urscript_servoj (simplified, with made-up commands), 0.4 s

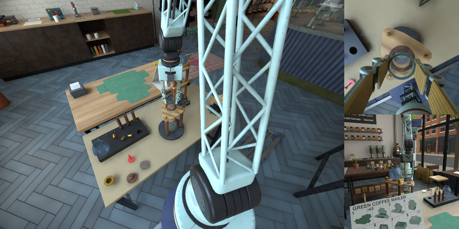R joints 21 20 131 0 29 17, 524 -194 1047, 0 0 -100, -62 -79 0, 55. Torso joints 154. Base. Camera 43 163 1581, 53 -40 -75, -60 -80 0
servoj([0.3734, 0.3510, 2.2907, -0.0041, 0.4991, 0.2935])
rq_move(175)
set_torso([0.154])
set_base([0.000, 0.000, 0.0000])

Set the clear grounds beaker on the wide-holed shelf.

servoj([0.3727, 0.3655, 2.2983, -0.0038, 0.4767, 0.2940])
rq_move(189)
set_base([0.000, 0.000, -0.0001])
